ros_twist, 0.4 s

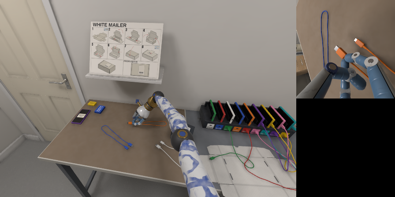R 630 370 55, -22 62 -75, 27 -71 -66, 11, tips 0 27 99, 7 3 143, -6 2 144. Base. Camera 26 166 721, 79 13 -60, 17 -99 0

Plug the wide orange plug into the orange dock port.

twist: {linear: {x: -0.081, y: 0.000, z: 0.087}, angular: {x: 0.05, y: -0.02, z: -0.23}}
gripper: {position: 0.000}
thumb: {thumb_x: 0.000, thumb_y: 0.000, thumb_z: 0.000}
index: {index_x: 0.000, index_y: 0.000, index_z: 0.000}
middle: {middle_x: 0.000, middle_y: 0.000, middle_z: 0.000}
cmd_vel: {linear: {x: 0.000, y: 0.000}, angular: {z: 0.000}}
